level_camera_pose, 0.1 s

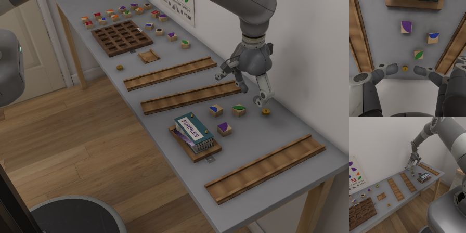R 180 624 794, 3 100 2, -47 -1 88, 36, tips 0 -35 160, 30 121 160, 0 24 160, -30 125 157. Camera 723, -4 66 75, 100 7 0
R545656449503600502453499588036t500500500i500500500m500500500r500500500

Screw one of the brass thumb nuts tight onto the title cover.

R549657451504600503453500588033t500506497i500504497m500503501
